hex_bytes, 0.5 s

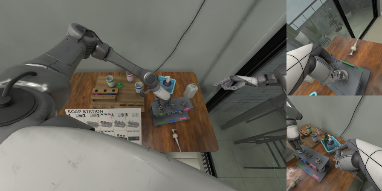R 453 547 354, -48 82 -32, -43 10 90, 0, tips 27 85 103, 30 114 134, 5 43 70, -11 40 63. L 116 669 341, 0 100 0, -92 0 40, 7, tips 17 -39 134, 26 -62 135, 6 -62 135, -12 -46 60. Base. Head 22 58. Camera 847, 0 85 53, 100 0 0

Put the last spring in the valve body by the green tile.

80A80D808800800800FFF8008008008008008008008008008008008007FF81D831800800800FFF7F380D800800800800800800800800800800800800800800800
